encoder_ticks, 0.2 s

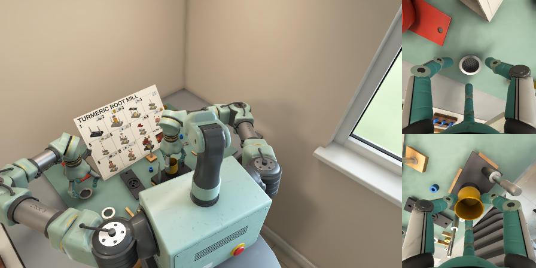R joints 81 30 -85 113 -135 114 27, 441 -105 108, 0 0 -100, -96 -29 0, 49, tips 0 -32 146, 28 16 146, -29 16 146. L joints 89 44 -102 95 -120 92 -81, 519 258 66, 0 0 -100, -25 -97 0, 69, tips 0 43 147, 36 -21 146, -36 -21 146. Torso joints 378. Base. Camera -275 223 986, 62 -41 -67, -50 -86 6
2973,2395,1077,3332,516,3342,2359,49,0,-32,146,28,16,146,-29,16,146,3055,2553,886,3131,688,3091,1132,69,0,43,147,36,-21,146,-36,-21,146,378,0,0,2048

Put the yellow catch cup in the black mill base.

2970,2395,1075,3331,514,3338,2360,34,0,-22,143,13,8,141,-14,8,141,3055,2552,886,3131,688,3090,1131,69,0,43,147,37,-22,147,-37,-22,147,378,0,0,2048
